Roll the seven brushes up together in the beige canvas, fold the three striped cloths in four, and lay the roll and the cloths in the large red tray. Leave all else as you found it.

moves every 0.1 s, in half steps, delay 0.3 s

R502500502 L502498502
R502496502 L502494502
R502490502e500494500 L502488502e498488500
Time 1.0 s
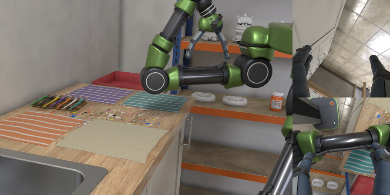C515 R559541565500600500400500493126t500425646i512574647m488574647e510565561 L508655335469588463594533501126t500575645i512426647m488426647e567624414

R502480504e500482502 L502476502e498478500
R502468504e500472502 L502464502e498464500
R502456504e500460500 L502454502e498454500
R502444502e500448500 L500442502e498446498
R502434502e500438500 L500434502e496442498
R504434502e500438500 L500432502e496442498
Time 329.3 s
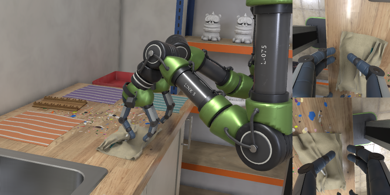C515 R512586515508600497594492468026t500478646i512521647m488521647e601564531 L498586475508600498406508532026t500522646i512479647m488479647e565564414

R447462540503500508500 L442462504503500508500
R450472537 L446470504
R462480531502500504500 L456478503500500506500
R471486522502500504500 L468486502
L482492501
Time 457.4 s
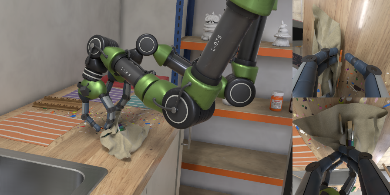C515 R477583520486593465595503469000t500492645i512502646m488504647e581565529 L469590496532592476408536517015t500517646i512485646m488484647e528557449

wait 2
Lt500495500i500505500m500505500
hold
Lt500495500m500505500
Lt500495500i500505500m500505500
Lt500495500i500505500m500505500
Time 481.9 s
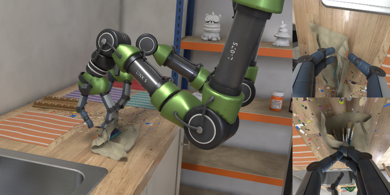C515 R477582520486593465595503469000t500496643i512503647m488498645e581565529 L469582482510599494404512525028t500523645i512478646m488478646e542563434

L557498480502504506500
L545500485
L533500488502502502500
L522500493
hold
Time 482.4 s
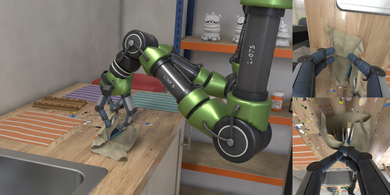C515 R477582520486593465595503469000t500496643i512503647m488498645e581565529 L483581476503600498404503529028t500523645i512478646m488478646e556565423

hold
hold
hold
hold
R502500500504500500500 L498508498
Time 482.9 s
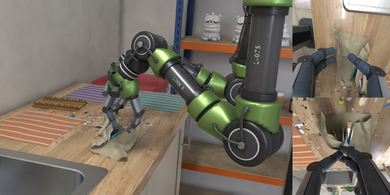C515 R477582520486593465595503469000t500496643i512503647m488498645e581565529 L487581475502600499405502530028t500523645i512478646m488478646e560565419

R502500500506500500500 L492518495
R500502498510498497500 L487530493
R498504498514498497500 L483538491
R496506498516498497500 L485544491
R496508500516498497500 L487548493
R496508500518498495500 L494548494
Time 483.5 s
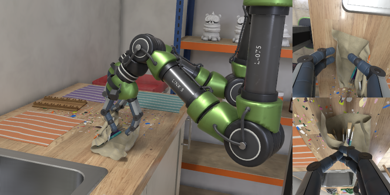C515 R477583520487593467595503469000t500496643i512503647m488498645e580564529 L486583475502600499405502530028t500523645i512478646m488478646e560565419

R496508500518498495500 L498548496
R496508500516498495500 L500542498
R498508500514498497500 L502534500
R498506500512500497500 L502526500
R500504498508500497500 L502518500
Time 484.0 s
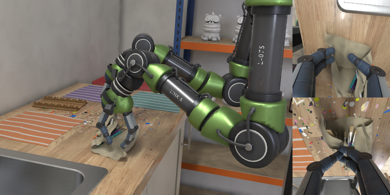C515 R476584520490597478596503471000t500496643i512503647m488498645e578564528 L483592473502600499405502530028t500523645i512478646m488478646e563564417

hold
R500500500
hold
hold
hold
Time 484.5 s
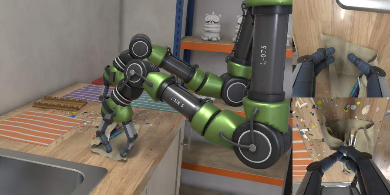C515 R475586521493599486596503472000t500496643i512503647m488498645e576564527 L483599473502600499405502530028t500523645i512478646m488478646e564564416

Lt500501501
hold
Lt500496500i500505500m500504500
Lt500495500
Lm500504500
Lt500496500i500505500m500504500
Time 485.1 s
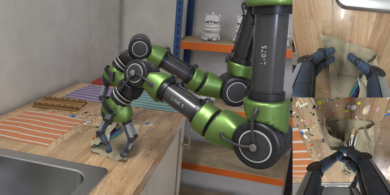C515 R475586521493599486596503472000t500496643i512503647m488498645e576564527 L483599473502600499405502530028t500523645i512478646m488478646e564564416

Lt500496500i500505500m500504500
Lt500496500i500505500m500504500
Lt500496500i500505500m500505500
Lt500496500i500505500
Lt500496500i500505500m500505500
